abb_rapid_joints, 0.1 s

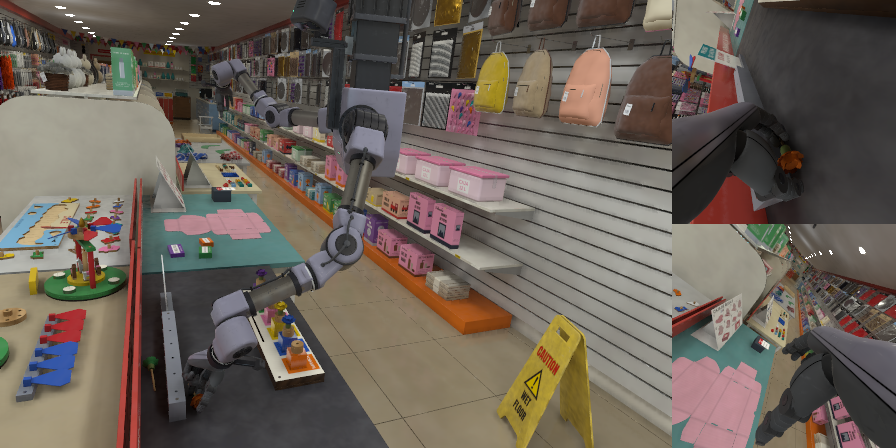R joints 78 47 50 158 94 -152, 541 -747 610, -6 -20 -98, 15 -97 19, 96, tips 15 -12 123, 26 105 124, 5 106 125, -16 106 122, -40 102 103. L joints 8 35 57 75 -55 -118, 437 518 23, 36 24 -90, -31 94 13, 57, tips 15 -11 125, 24 -83 126, 5 -83 125, -11 -40 67, -27 -37 60. Torso joints 628. Base. Camera 277 1439 745, -14 -95 -28, -99 12 8
T_ROB_R: MoveAbsJ [77.7,46.7,49.8,157.8,93.7,-152.3], vmax, fine, tool0;
T_ROB_R: g_MoveTo 96.0;
T_ROB_R: Set_thumb [15.0,-12.1,123.1];
T_ROB_R: Set_index [25.9,105.4,124.4];
T_ROB_R: Set_middle [5.0,106.3,125.3];
T_ROB_R: Set_ring [-16.1,106.2,121.7];
T_ROB_R: Set_little [-39.7,102.0,103.2];
T_ROB_L: MoveAbsJ [8.1,35.0,57.5,75.0,-55.5,-118.1], vmax, fine, tool0;
T_ROB_L: g_MoveTo 56.8;
T_ROB_L: Set_thumb [15.1,-10.9,124.5];
T_ROB_L: Set_index [23.7,-82.8,125.6];
T_ROB_L: Set_middle [5.0,-82.6,125.4];
T_ROB_L: Set_ring [-11.3,-40.0,66.6];
T_ROB_L: Set_little [-27.0,-37.5,60.1];
Set_torso [628.1];
Set_base [0.0,0.0,0.0];

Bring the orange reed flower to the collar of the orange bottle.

T_ROB_R: Set_thumb [15.0,-12.0,123.1];
T_ROB_L: MoveAbsJ [8.1,35.0,57.5,74.9,-55.4,-118.1], vmax, fine, tool0;
T_ROB_L: g_MoveTo 56.1;
T_ROB_L: Set_thumb [15.1,-12.4,124.5];
T_ROB_L: Set_index [23.7,-81.5,125.6];
T_ROB_L: Set_middle [5.0,-81.1,125.3];
T_ROB_L: Set_ring [-11.3,-39.3,66.0];
T_ROB_L: Set_little [-27.1,-36.7,59.5];
Set_base [-0.1,0.0,0.0];
